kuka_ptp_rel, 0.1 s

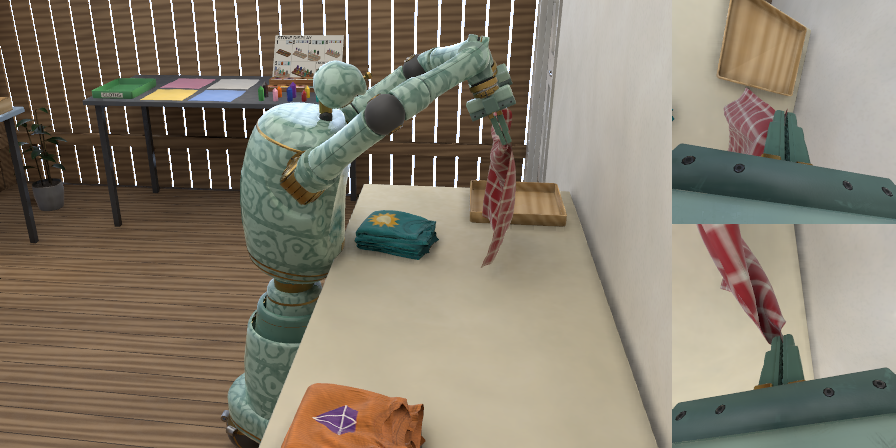R joints 148 24 -106 74 -114 114 -80, 603 -173 402, 42 -14 -90, 91 1 42, 2. L joints 139 15 -95 69 143 -142 16, 605 162 399, 38 38 -84, 91 0 41, 2. Torso joints 222. Base. Camera 489 -1912 919, -17 90 -40, 99 17 -3

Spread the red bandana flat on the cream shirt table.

R: PTP_REL {A1 0.06, A2 -0.15, A3 0.01, A4 -0.02, A5 0.00, A6 0.07, A7 0.06}
R: GRIP(0.0)
L: PTP_REL {A1 0.04, A2 0.25, A3 0.01, A4 0.27, A5 0.02, A6 0.03, A7 0.04}
L: GRIP(0.0)
SET_base({forward -0.7, left -20.2, turn_left 0.00})
